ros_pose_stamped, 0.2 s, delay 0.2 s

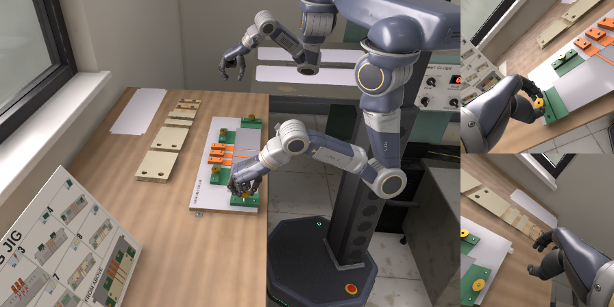R 342 -341 995, -1 0 -100, 94 -34 -1, 37, tips 15 21 125, 24 73 126, 6 72 125, -10 41 66, -21 39 59. L 398 192 884, 0 0 -100, -97 25 0, 17, tips 15 -31 124, 24 -62 125, 6 -64 125, -10 -43 56, -22 -42 51. Base. Camera 573 921 1578, -14 -79 -60, -99 17 1
right_pose: {position: {x: 0.3417, y: -0.3408, z: 0.9951}, orientation: {x: -0.819, y: -0.574, z: 0.002, w: 0.002}}
right_gripper: {position: 0.0368}
right_thumb: {thumb_x: 0.0154, thumb_y: 0.0207, thumb_z: 0.1246}
right_index: {index_x: 0.0236, index_y: 0.0726, index_z: 0.1256}
right_middle: {middle_x: 0.0059, middle_y: 0.0724, middle_z: 0.1253}
right_ring: {ring_x: -0.0100, ring_y: 0.0405, ring_z: 0.0658}
right_little: {little_x: -0.0213, little_y: 0.0391, little_z: 0.0593}
left_pose: {position: {x: 0.3978, y: 0.1916, z: 0.8843}, orientation: {x: 0.611, y: -0.792, z: 0.002, w: 0.001}}
left_gripper: {position: 0.0170}
left_thumb: {thumb_x: 0.0149, thumb_y: -0.0308, thumb_z: 0.1243}
left_index: {index_x: 0.0240, index_y: -0.0620, index_z: 0.1252}
left_middle: {middle_x: 0.0058, middle_y: -0.0635, middle_z: 0.1253}
left_ring: {ring_x: -0.0104, ring_y: -0.0431, ring_z: 0.0555}
left_little: {little_x: -0.0223, little_y: -0.0420, little_z: 0.0510}
base: {forward: 0.0000, left: 0.0000, turn_left: 0.000}

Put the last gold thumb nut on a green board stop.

right_pose: {position: {x: 0.3410, y: -0.3408, z: 0.9953}, orientation: {x: -0.819, y: -0.574, z: 0.002, w: 0.002}}
right_gripper: {position: 0.0369}
right_thumb: {thumb_x: 0.0151, thumb_y: 0.0203, thumb_z: 0.1247}
right_index: {index_x: 0.0234, index_y: 0.0718, index_z: 0.1256}
right_middle: {middle_x: 0.0058, middle_y: 0.0721, middle_z: 0.1254}
right_ring: {ring_x: -0.0100, ring_y: 0.0407, ring_z: 0.0661}
right_little: {little_x: -0.0210, little_y: 0.0391, little_z: 0.0592}
left_pose: {position: {x: 0.3967, y: 0.1909, z: 0.8683}, orientation: {x: 0.611, y: -0.792, z: 0.003, w: 0.001}}
left_gripper: {position: 0.0017}
left_thumb: {thumb_x: 0.0159, thumb_y: -0.0483, thumb_z: 0.1188}
left_index: {index_x: 0.0227, index_y: -0.0549, index_z: 0.1230}
left_middle: {middle_x: 0.0059, middle_y: -0.0541, middle_z: 0.1215}
left_ring: {ring_x: -0.0107, ring_y: -0.0425, ring_z: 0.0558}
left_little: {little_x: -0.0216, little_y: -0.0415, little_z: 0.0512}
base: {forward: 0.0000, left: 0.0000, turn_left: 0.001}
